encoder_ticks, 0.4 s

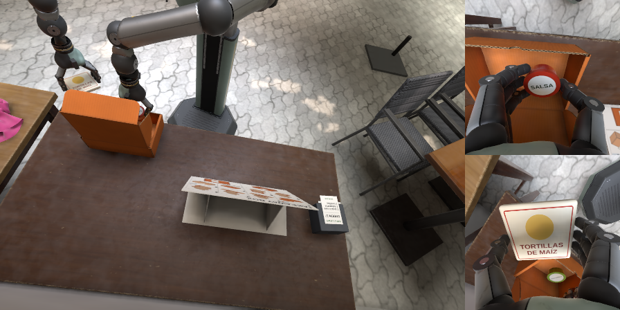R joints 109 50 -126 99 -65 5 -17, 546 -335 138, 6 -1 -100, -90 42 -6, 106, tips 0 -65 145, 23 58 147, 0 58 147, -23 58 146. L joints 99 -5 -115 72 -67 11 94, 567 -64 127, 9 1 -100, -27 96 -1, 50, tips 0 34 145, 23 -28 146, 0 -34 146, -23 -25 146. Torso joints 756. Base. Camera 999 395 883, -49 -4 -87, -36 92 16
3287,2615,617,3179,1308,2108,1851,106,0,-65,145,23,58,147,0,58,147,-23,58,146,3170,1988,741,2866,1282,2171,3122,50,0,34,145,23,-28,146,0,-34,146,-23,-25,146,756,0,0,2048

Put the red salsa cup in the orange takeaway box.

3288,2615,617,3179,1308,2109,1851,91,0,-54,147,23,53,147,0,53,147,-23,52,147,3112,1990,709,2834,1320,2138,3091,35,0,25,143,23,-26,146,0,-24,145,-23,-22,145,756,0,0,2048
